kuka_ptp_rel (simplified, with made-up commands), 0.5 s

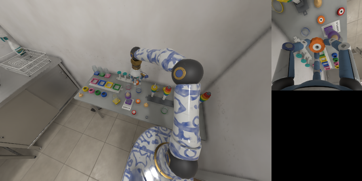R joints -15 40 37 79 -25 69 -75, 482 329 1038, 0 1 -100, -63 77 1, 41, tips 0 -28 147, 26 15 146, -23 14 147. Torso joints 576. Base. Camera 10 174 1592, 56 19 -80, 32 -95 0

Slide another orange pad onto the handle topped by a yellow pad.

PTP_REL {A1 11.81, A2 -8.44, A3 -3.36, A4 7.96, A5 6.25, A6 -1.96, A7 5.24}
GRIP(25.8)
